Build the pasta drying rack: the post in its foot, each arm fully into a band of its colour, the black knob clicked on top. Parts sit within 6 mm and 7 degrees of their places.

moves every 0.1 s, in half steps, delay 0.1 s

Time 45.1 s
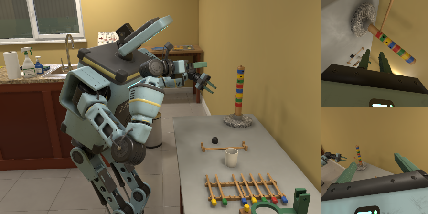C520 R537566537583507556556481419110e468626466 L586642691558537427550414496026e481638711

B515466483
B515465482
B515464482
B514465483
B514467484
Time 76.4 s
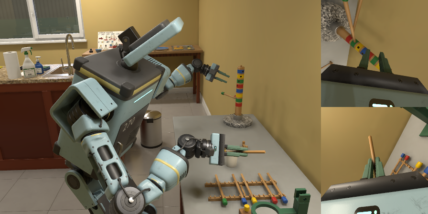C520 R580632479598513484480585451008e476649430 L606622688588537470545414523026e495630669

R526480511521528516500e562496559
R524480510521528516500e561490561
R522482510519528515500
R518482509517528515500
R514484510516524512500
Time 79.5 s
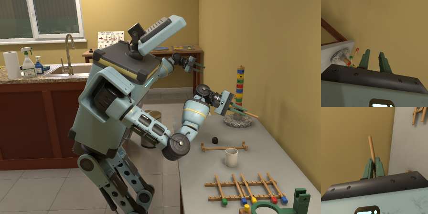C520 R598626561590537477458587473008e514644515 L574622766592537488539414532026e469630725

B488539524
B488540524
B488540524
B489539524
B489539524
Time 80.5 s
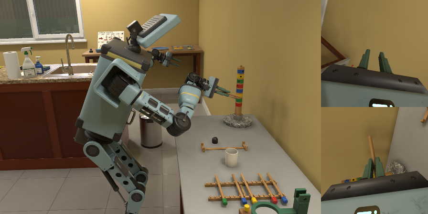C520 R592626635593537494463587466008e519644571 L531622832593537505533414538026e438630770

B491533520
B491531519
B491529518
B492527517
B493525515
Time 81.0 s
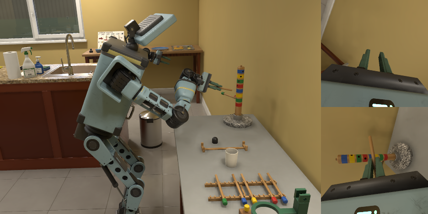C520 R587626661593537500466587463008e518644594 L512622854592537511530414541026e423630786

B494523514
B495520513
B495518511
B495516509
B496513508
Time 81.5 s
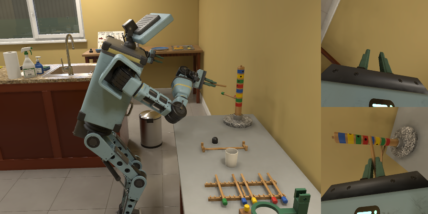C520 R583626677593537504467587462008e517644608 L501622866592537515528414542026e413630796

B498510506
B498507504
B499504502
hold
hold
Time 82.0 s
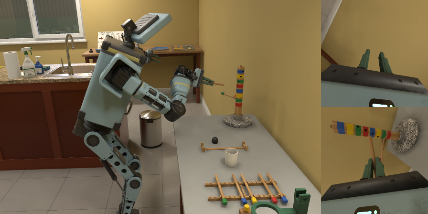C520 R582626682593537505468587462008e517644613 L497622870591537516528414542026e410630799

R504502501
R519514507
R536528513500498500500
R553542518
R563548520500496500500
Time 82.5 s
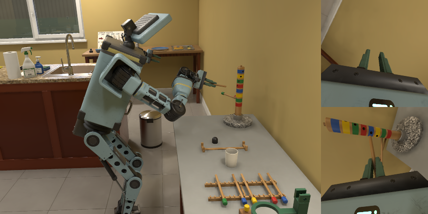C520 R591633685593537506468587461008e517644614 L497622870591537516528414542026e410630799

R555544518
R540532514
R521516507
R508504502500498500500
hold
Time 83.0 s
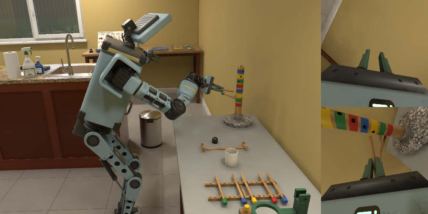C520 R598639687593537508469587461008e517643616 L497622870591537516528414542026e410630799

hold
R501506494
R505512489
R507514487502500500500
R507512487501500502500
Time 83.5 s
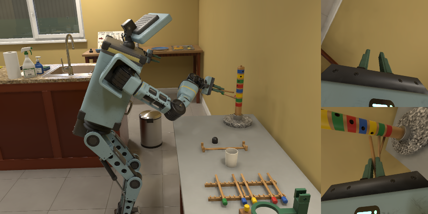C520 R599641685592537508469587461008e517644614 L497622870591537516528414542026e410630799

R510510492
R514506495
R515504498
R515502498
R514500493
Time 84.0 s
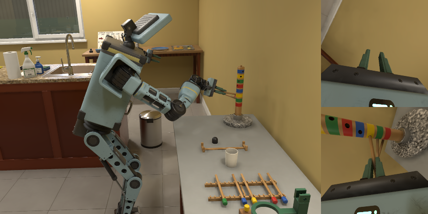C520 R603642684592538508468587461008e517643613 L497622870591537516528414542026e410630799

R511498490
R506500491
hold
hold
hold
R508498494
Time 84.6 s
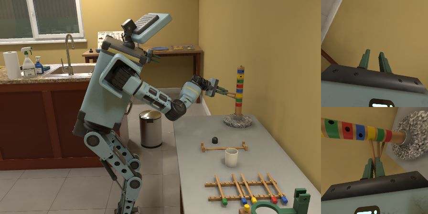C520 R604642682592538508468587461008e518643612 L497622870591537516528414542026e410630799

R516498487
R520498485502500500500
R518498486
R510500492
hold
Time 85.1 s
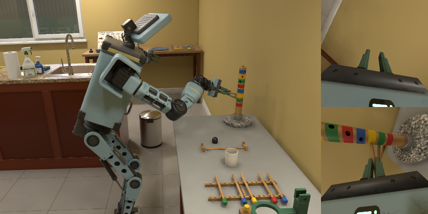C520 R608642680592538509468587462008e518642611 L497622870591537516528414542026e410630799

R500504498497502497500
R498506501494500492500
R495508503492500490500
R493508504494500492518
hold
